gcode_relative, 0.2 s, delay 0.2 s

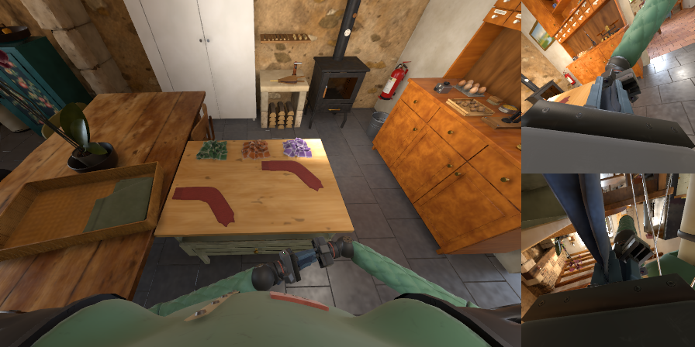R 342 -166 824, -18 98 0, -98 -18 0, 4. L 330 -203 870, 35 -94 0, -67 -25 -70, 20. Base. Head 0 50. Camera 132 -4 1610, 64 0 -77, 0 -100 0

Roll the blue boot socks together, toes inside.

T1 G91 G1 X0.5 Y-3.4 Z1.4 A0.0 B0.0 C0.0 S0.3
